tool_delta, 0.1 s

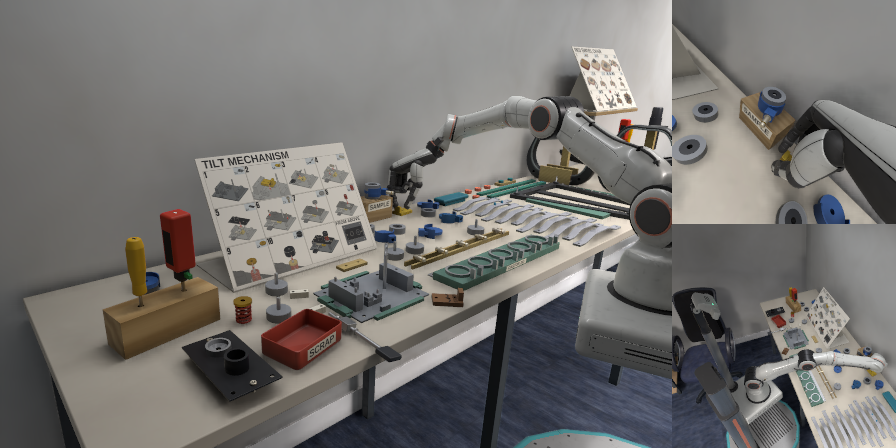R 224 428 1547, -12 97 -22, -89 -1 45, 6, tips 21 47 177, 22 87 178, 9 62 105, -14 57 94, -30 56 84. Base. Camera 476, 0 31 95, 100 -1 0

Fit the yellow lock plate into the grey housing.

R499502494499497506512t500491500i499508500m500500500r500500500l500500500 B500500500
